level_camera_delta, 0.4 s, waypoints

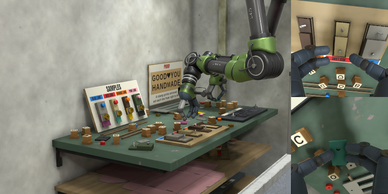R 383 380 2260, -2 100 0, -86 -2 -52, 21, tips 0 -19 129, 12 19 130, -12 18 131. L 169 358 1668, 1 100 3, -57 3 -82, 34, tips 0 26 129, 12 -25 130, -12 -25 131. Base. Camera 435, 0 16 99, 100 1 0

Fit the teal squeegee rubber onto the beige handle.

R500475500500500500485t500506498i500495498m500495498 L500497500500500500499t500500500i500500500m500501500 B500500500
